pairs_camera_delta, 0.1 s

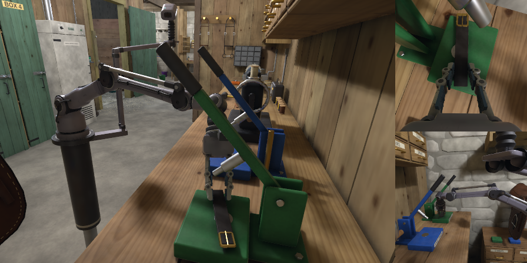R 54 153 567, 0 97 -25, -100 -1 -5, 31. Camera 409, 3 -94 -34

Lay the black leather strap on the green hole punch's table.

position x=+2 y=+10 z=+2 rotation rx=-0.1 ry=+0.0 rz=-0.1 grip=-31
